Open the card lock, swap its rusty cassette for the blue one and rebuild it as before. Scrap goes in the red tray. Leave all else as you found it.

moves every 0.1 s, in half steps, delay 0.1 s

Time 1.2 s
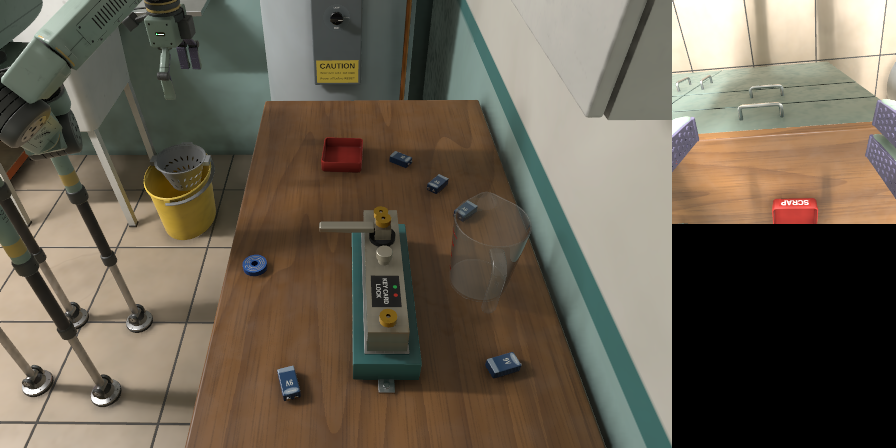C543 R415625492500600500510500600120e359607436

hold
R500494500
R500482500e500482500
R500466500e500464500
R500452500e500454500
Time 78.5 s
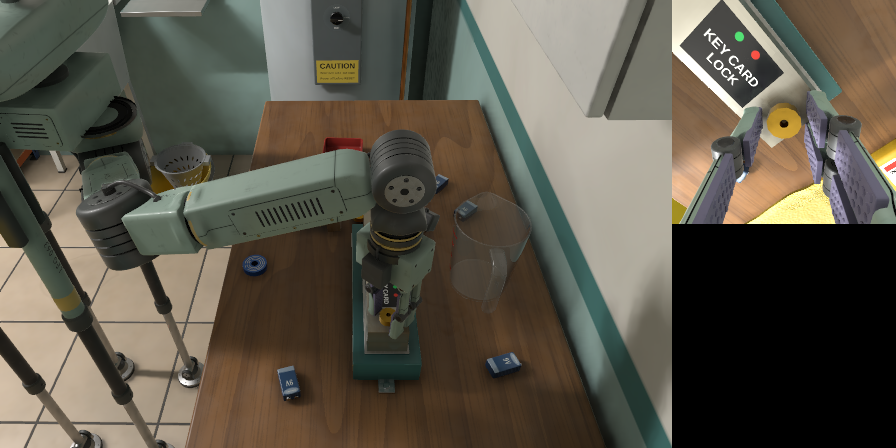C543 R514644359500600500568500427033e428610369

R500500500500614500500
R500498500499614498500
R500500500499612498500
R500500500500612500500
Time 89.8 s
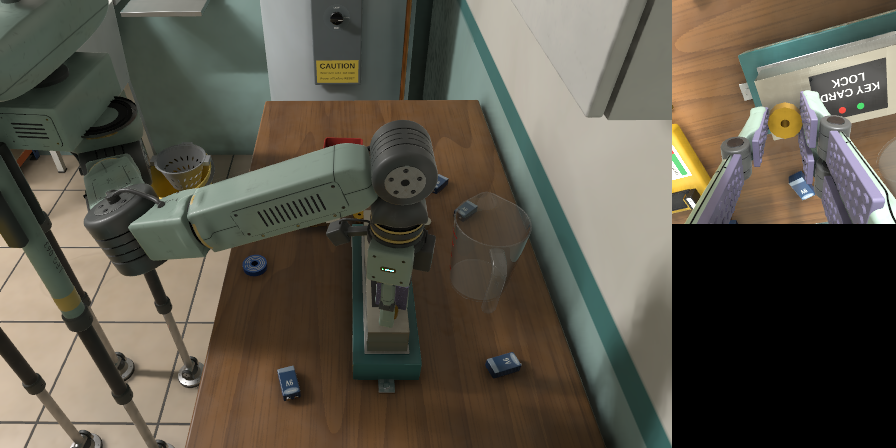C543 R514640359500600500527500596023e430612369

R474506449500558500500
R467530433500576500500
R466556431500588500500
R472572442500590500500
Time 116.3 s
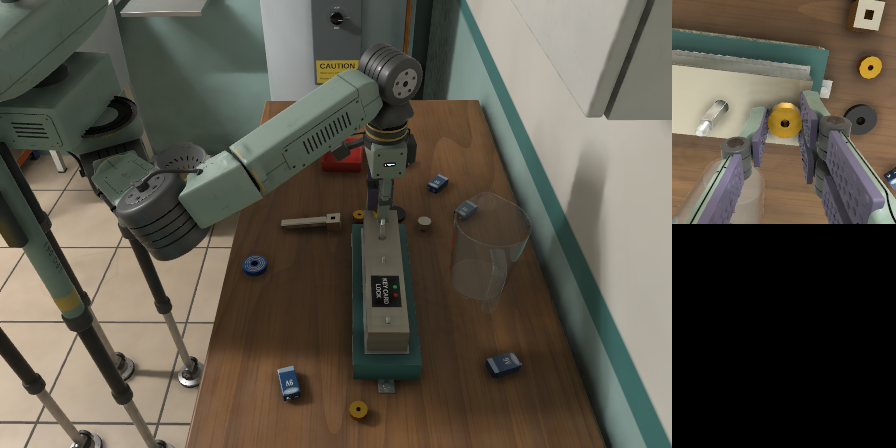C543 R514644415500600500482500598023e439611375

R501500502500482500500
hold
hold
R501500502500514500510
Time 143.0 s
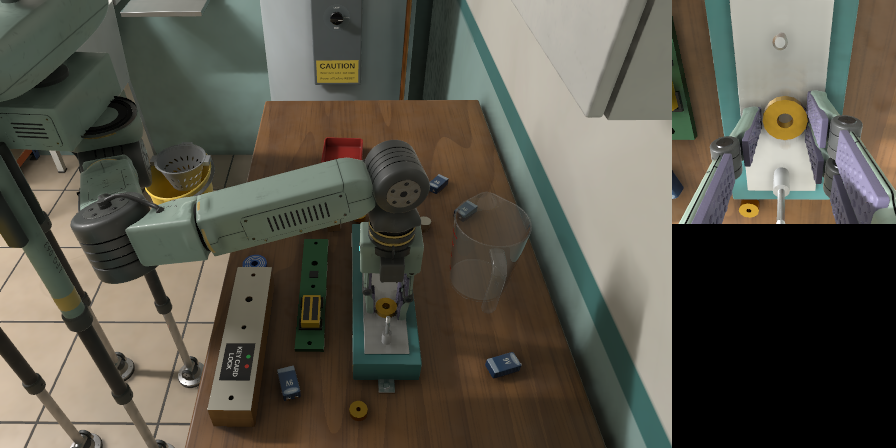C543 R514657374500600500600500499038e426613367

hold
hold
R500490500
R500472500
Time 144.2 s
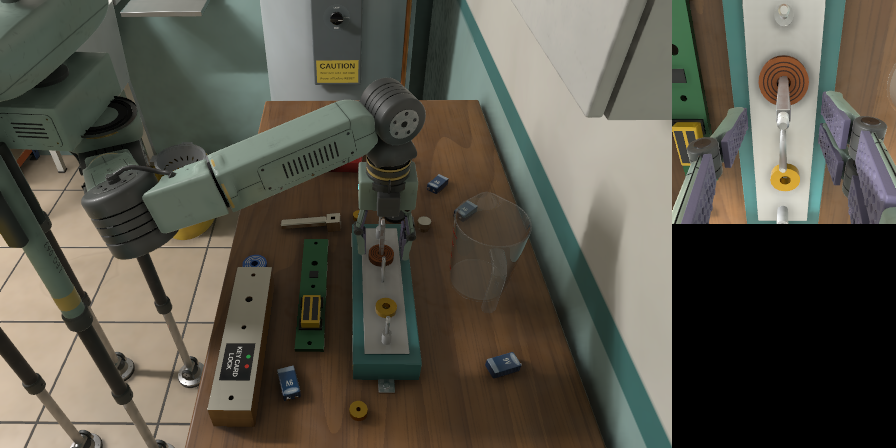C543 R514648399500600499600500499056e430607371

R500542515
R499534504e496512493
R500522500502500499478e494504495
R500510500
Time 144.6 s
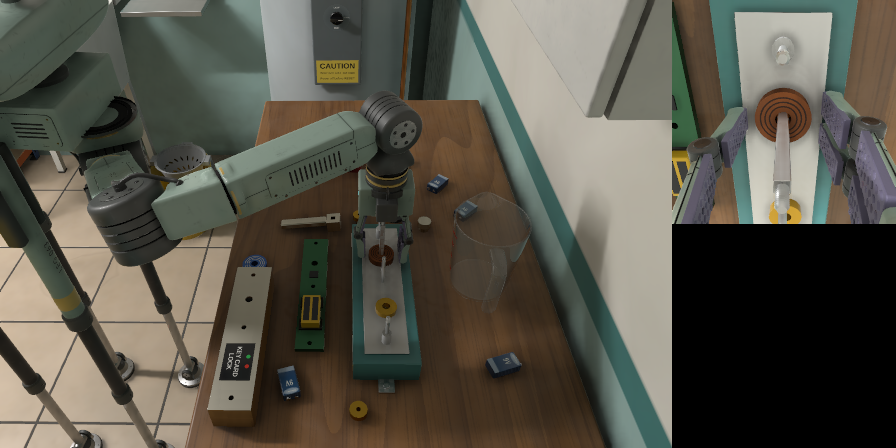C543 R514656402500600500600500499056e431610371

hold
hold
hold
hold
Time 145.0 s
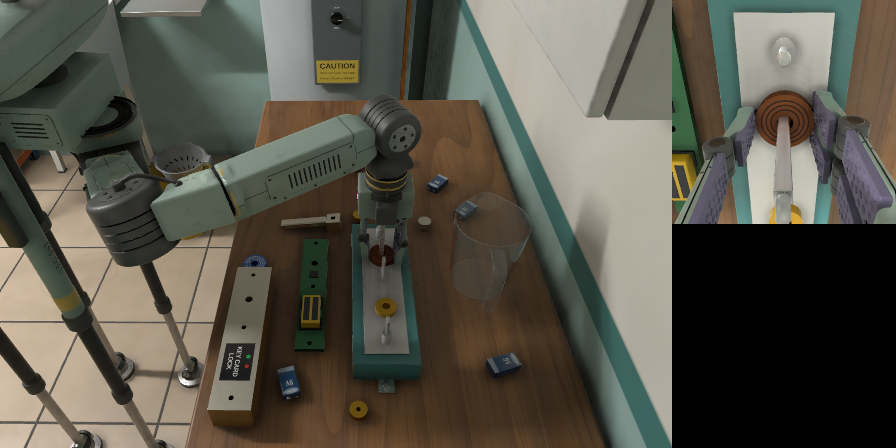C543 R514657402500600500600500499042e431610370

hold
R500480500500500500490
R500460500
R500444500
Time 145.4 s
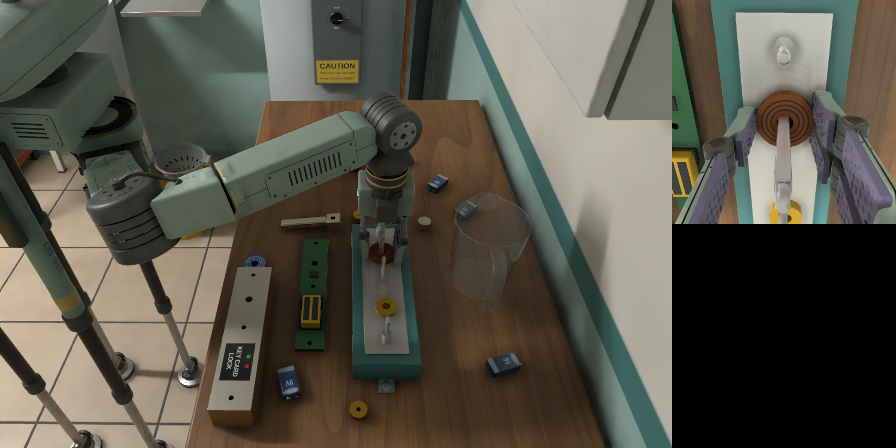C543 R514654402500600501600500499041e431609371

R500436500
R500434500
R500434500
R500436500
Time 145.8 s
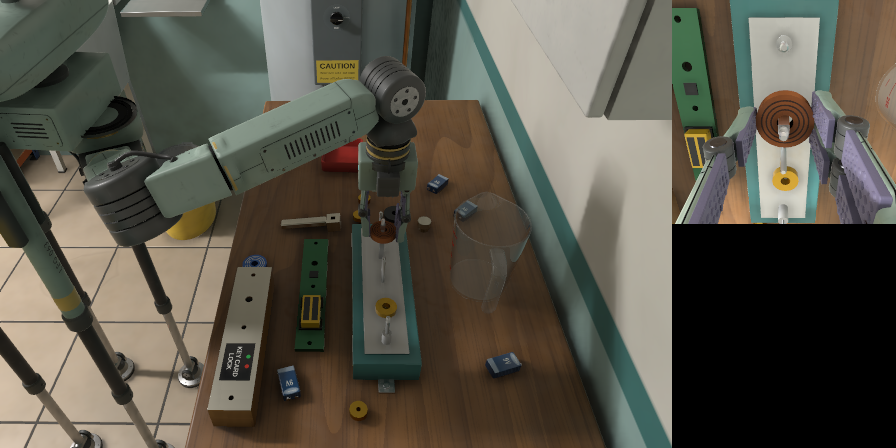C543 R514641402500600500600500499041e431604374

R501440504
R496458522500490500500
R492478549500476500500
R487504581498460501500
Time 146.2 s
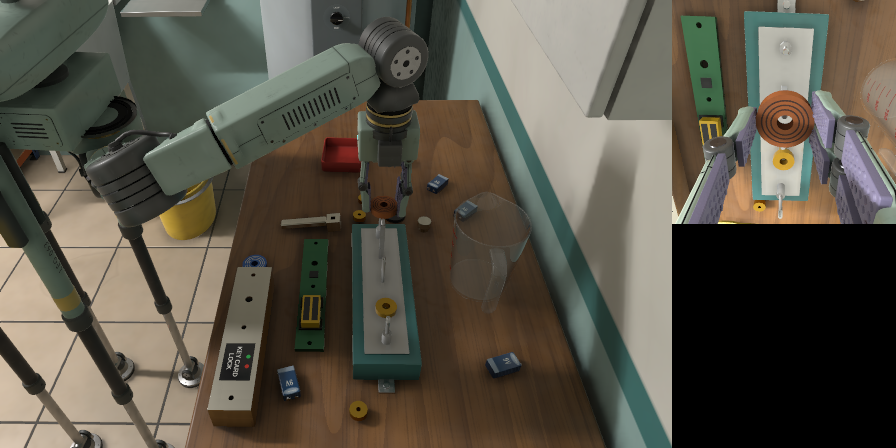C543 R514630405500600500600500504041e433599377

R486522609500448500500
R483532627500442500500
R481534627500440500500
R479536634502436499500
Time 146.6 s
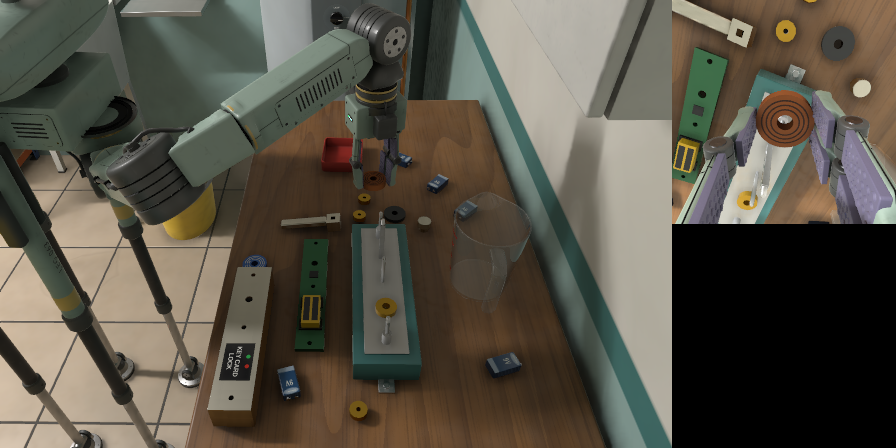C543 R510635429500600499591500541041e438600380

R479536634503436501500
R480536632501438502500e558514547
R480536632500438500500e561512555
R481536634502436499500e563516562
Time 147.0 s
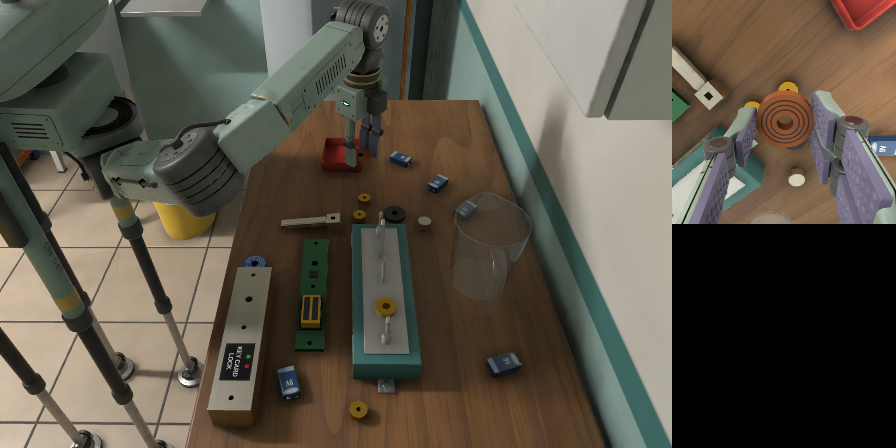C543 R506643457500600499563501578041e449603388

R479534630502438499500
R481532621502444499500
R484528610502448499500
R488520583503460501500
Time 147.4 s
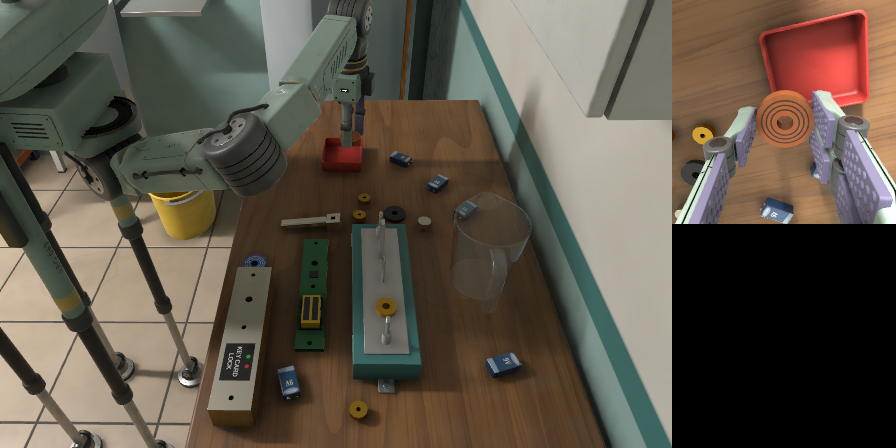C543 R501650484500600500523500597041e462607402

R493512552502476499500
R497506524500490500500
hold
hold
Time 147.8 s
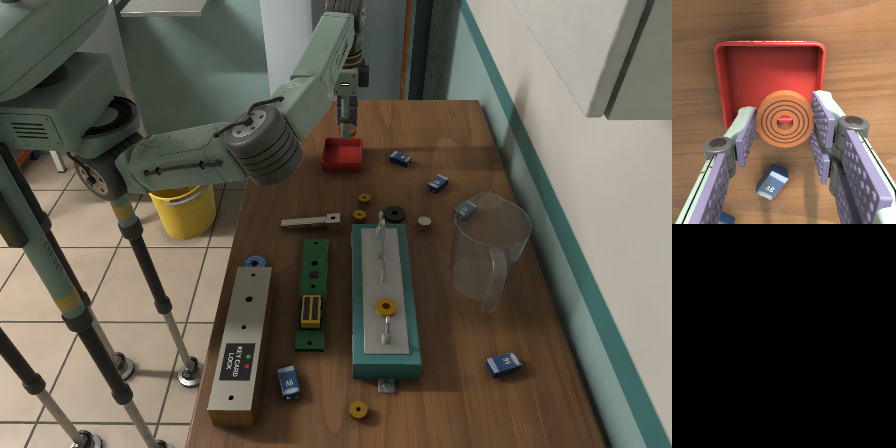C543 R500652494500600500507500600041e468609411

R500500500502500499500
R500500500
R500500500500500500500
R499502498
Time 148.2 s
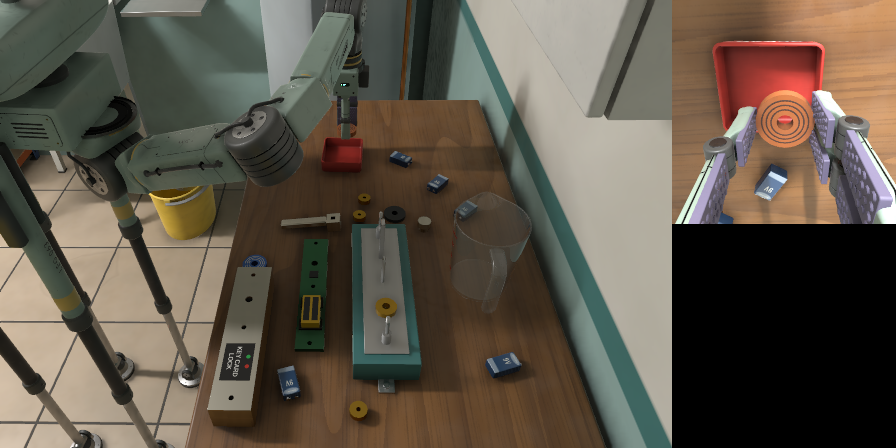C543 R500652494500600501507499600041e468609411

R498510492
R495522485
R495538483
R496548487
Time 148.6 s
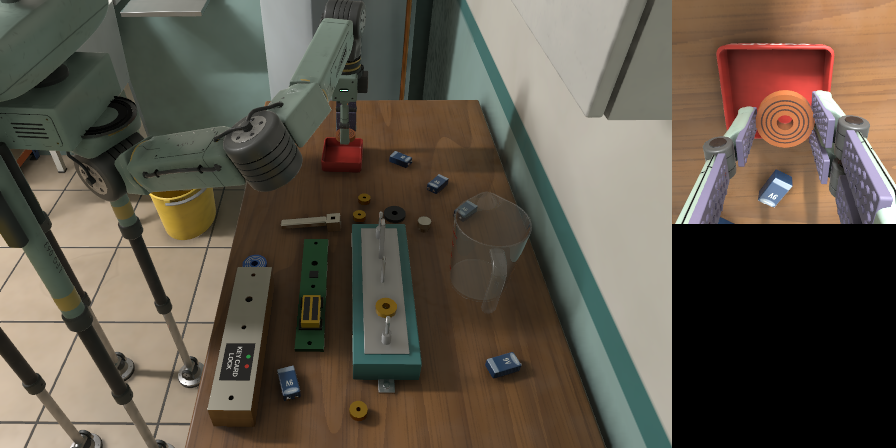C543 R499656492500600500507500600041e468610409

R498548494
R497542499
R499534498
R500522500
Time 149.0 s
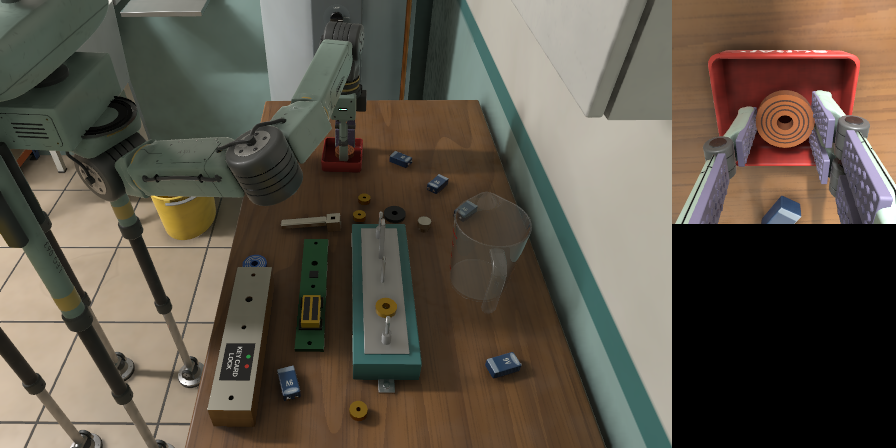C543 R499665491500600500507500600041e468615407

R500510500
hold
hold
R500500500500500500510
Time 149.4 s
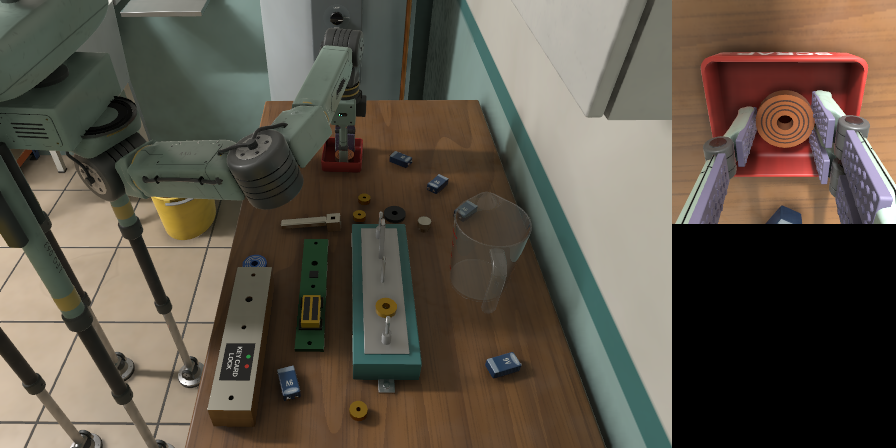C543 R499668491500600500507500600041e468617406

hold
hold
hold
R500490500
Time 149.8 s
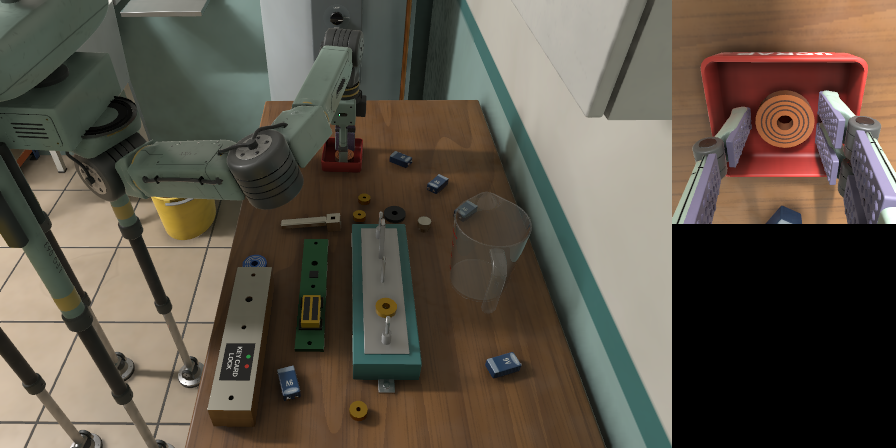C543 R499668491500600500507500600051e468617406

R500470500
R499454496500506500505
R496448493500518500500
R489458478500544500500
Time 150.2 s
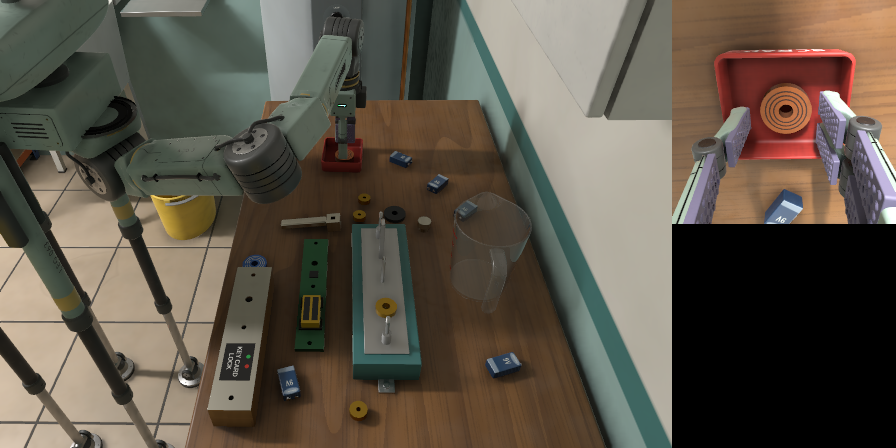C543 R498661490500600500511500599054e468614406

R479476458500576500500
R472490444500598500500
R470496438500608500500e458488444
R470500438501608502500e456492445
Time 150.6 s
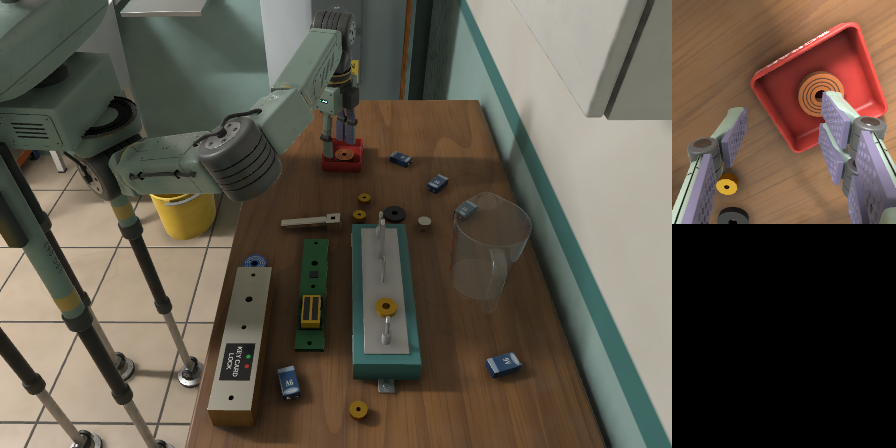C543 R494656481501600500563499578056e461607400

R470504438501608502500e458504446
R470502438499608503500e454502447
R468504439501608502500e453504450
R470502438500608500500e449502449
